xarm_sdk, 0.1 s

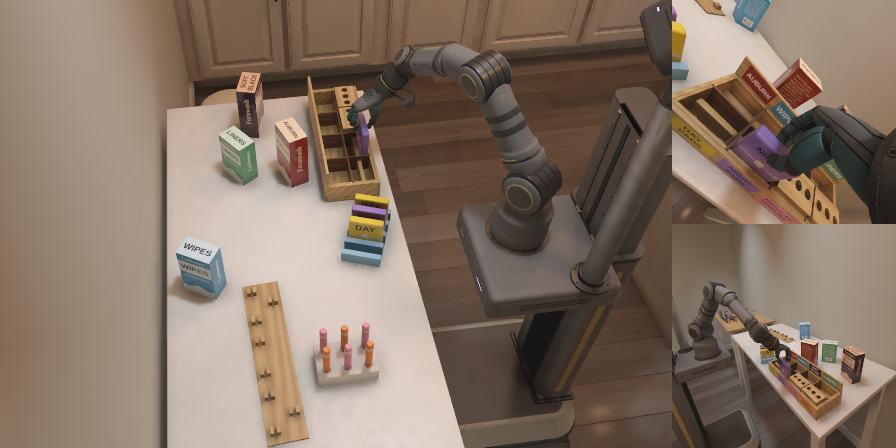R 367 -383 126, 3 -3 -100, 100 3 3, 16, tips 13 25 104, 18 53 105, 4 53 105. Base. Camera 639 998 1373, -9 -64 -76, -99 14 1
arm.set_servo_cartesian([366.9, -382.9, 125.7, 178.3, 1.5, 91.5])
arm.set_gripper_position(165)
arm.move_thumb(12.9, 24.9, 103.9)
arm.move_index(18.2, 53.2, 104.8)
arm.move_middle(4.1, 53.2, 104.9)
base.move(0.0, 0.0, 0.0)

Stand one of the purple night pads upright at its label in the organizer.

arm.set_servo_cartesian([367.0, -383.1, 118.4, 178.3, 1.5, 91.5])
arm.set_gripper_position(11)
arm.move_thumb(13.5, 34.3, 101.4)
arm.move_index(17.8, 47.3, 103.0)
arm.move_middle(4.1, 48.5, 103.1)
base.move(0.1, -0.1, 0.0)
